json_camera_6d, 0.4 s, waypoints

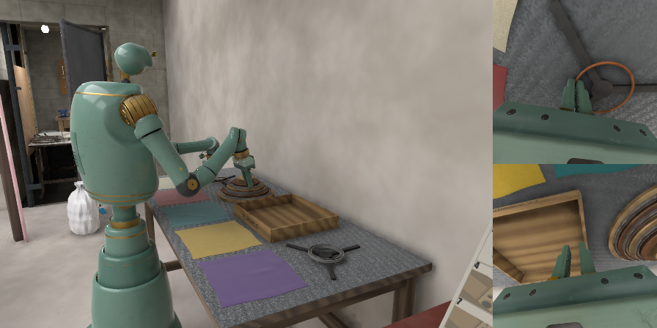R 11 82 1470, 24 92 32, -47 -18 87, 16. L -193 94 1990, 1 98 21, 77 -15 62, 4. Base. Camera 540, -1 -98 -22
{"right": {"position": [0.011, 0.082, 1.470], "rotation": [-0.852, 0.357, -0.384, -0.466, -0.182, 0.866], "gripper": 0.016}, "left": {"position": [-0.193, 0.094, 1.990], "rotation": [-0.637, -0.157, 0.755, 0.771, -0.147, 0.620], "gripper": 0.004}, "base": [0.000, 0.000, 0.000]}

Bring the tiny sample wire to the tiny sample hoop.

{"right": {"position": [0.011, 0.081, 1.470], "rotation": [-0.852, 0.357, -0.384, -0.466, -0.182, 0.866], "gripper": 0.016}, "left": {"position": [-0.193, -0.019, 1.964], "rotation": [-0.637, -0.157, 0.755, 0.771, -0.147, 0.620], "gripper": 0.000}, "base": [0.000, 0.000, 0.000]}
